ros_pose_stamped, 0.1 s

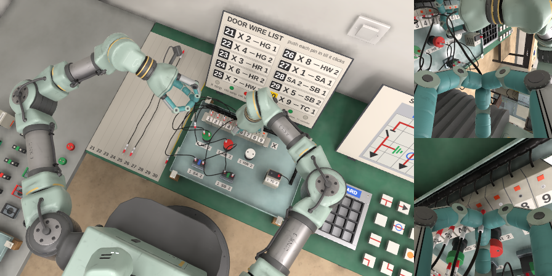R 560 -65 88, -1 10 -100, -86 -51 -4, 0, tips 0 -8 131, 6 4 131, -8 4 131. L 501 79 309, 1 -85 -53, 43 -48 77, 0, tips 0 5 133, 6 -5 134, -10 -6 130. Base. Camera 191 -98 1196, 24 11 -96, 41 -91 0
right_pose: {position: {x: 0.5597, y: -0.0646, z: 0.0878}, orientation: {x: -0.867, y: 0.495, z: 0.028, w: 0.040}}
right_gripper: {position: 0.0005}
right_thumb: {thumb_x: 0.0000, thumb_y: -0.0084, thumb_z: 0.1313}
right_index: {index_x: 0.0059, index_y: 0.0042, index_z: 0.1306}
right_middle: {middle_x: -0.0080, middle_y: 0.0045, middle_z: 0.1313}
left_pose: {position: {x: 0.5010, y: 0.0789, z: 0.3090}, orientation: {x: 0.854, y: 0.193, z: -0.103, w: 0.472}}
left_gripper: {position: 0.0002}
left_thumb: {thumb_x: 0.0000, thumb_y: 0.0053, thumb_z: 0.1333}
left_index: {index_x: 0.0058, index_y: -0.0052, index_z: 0.1337}
left_middle: {middle_x: -0.0098, middle_y: -0.0057, middle_z: 0.1303}
base: {forward: 0.0000, left: 0.0000, turn_left: 0.000}

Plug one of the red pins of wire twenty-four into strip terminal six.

right_pose: {position: {x: 0.5598, y: -0.0656, z: 0.0878}, orientation: {x: -0.867, y: 0.496, z: 0.030, w: 0.036}}
right_gripper: {position: 0.0000}
right_thumb: {thumb_x: 0.0000, thumb_y: -0.0094, thumb_z: 0.1319}
right_index: {index_x: 0.0058, index_y: 0.0037, index_z: 0.1306}
right_middle: {middle_x: -0.0080, middle_y: 0.0039, middle_z: 0.1313}
left_pose: {position: {x: 0.5028, y: 0.0789, z: 0.3083}, orientation: {x: 0.854, y: 0.193, z: -0.103, w: 0.472}}
left_gripper: {position: 0.0000}
left_thumb: {thumb_x: 0.0000, thumb_y: 0.0005, thumb_z: 0.1297}
left_index: {index_x: -0.0002, index_y: 0.0000, index_z: 0.1289}
left_middle: {middle_x: -0.0093, middle_y: -0.0053, middle_z: 0.1299}
base: {forward: 0.0000, left: 0.0002, turn_left: 0.000}
